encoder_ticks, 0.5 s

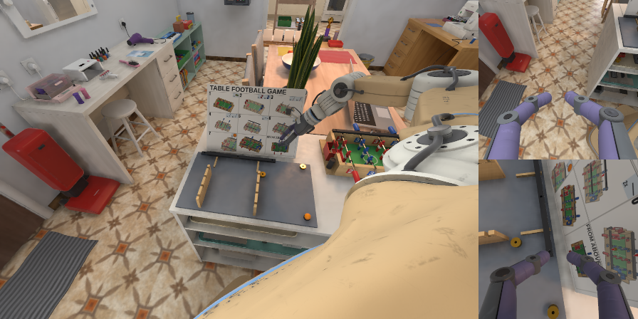R joints 49 82 -67 77 -45 17 148, 404 -554 132, 45 26 -85, 50 -87 0, 23, tips 0 -20 146, 0 19 147. L joints -9 58 22 115 -65 -6 153, 406 381 216, 63 -44 -64, -57 -82 0, 17, tips 0 17 146, 0 -17 146. Torso joints 537. Base. Head -40 48. Camera 77 -51 655, 51 -43 -74, -64 -77 0
2611,2976,1281,2919,1540,2240,3727,23,0,-20,146,0,19,147,1944,2704,2298,3356,1308,1984,3784,17,0,17,146,0,-17,146,537,0,0,2048,1592,2594

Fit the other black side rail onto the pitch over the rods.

2704,2735,1260,2747,1460,2167,3638,23,0,-20,146,0,19,147,1943,2704,2300,3357,1308,1985,3784,17,0,17,146,0,-17,147,537,0,0,2048,1592,2594
